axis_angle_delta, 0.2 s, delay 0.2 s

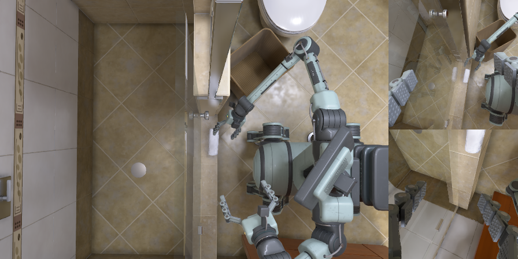R 429 -164 511, 36 56 -75, -93 21 -29, 85. L 411 1 1233, 26 -61 -74, -94 -35 -4, 116. Camera 524 -162 2293, 3 -1 -100, -100 -1 -3

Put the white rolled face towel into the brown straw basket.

right position: -0.1 0.0 -3.5; rotation: 0.10 0.96 -0.25 0.1
left position: 0.0 0.0 -3.4
